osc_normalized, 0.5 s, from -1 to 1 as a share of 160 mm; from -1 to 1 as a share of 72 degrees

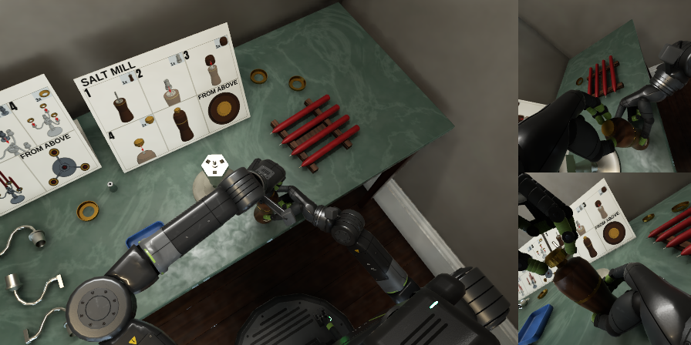R 436 -55 62, 32 88 -34, 94 -34 0, 38, tips 15 20 124, 24 72 125, 6 74 125, -10 43 56, -22 42 51. L 437 -51 176, 1 2 -100, -43 90 1, 30, tips 15 -25 124, 24 -70 126, 6 -69 125, -10 -40 66, -21 -39 59. Base. Camera 170 187 1055, 33 -25 -91, -50 -86 6

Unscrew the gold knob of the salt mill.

[0.000, 0.000, 0.000, 0.000, 0.000, 0.000, 0.52, 0.000, 0.000, 0.000, 0.000, 0.000, 0.000, 0.000, 0.000, 0.000, 0.000, 0.000, 0.000, 0.000, 0.000, 0.000, 0.008, -0.011, 0.004, 0.003, -0.001, -0.684, 0.38, 0.000, 0.000, 0.000, 0.000, 0.000, 0.000, 0.000, 0.000, 0.000, 0.000, 0.000, 0.000, 0.000, 0.000, 0.000, 0.000, 0.000, 0.000]
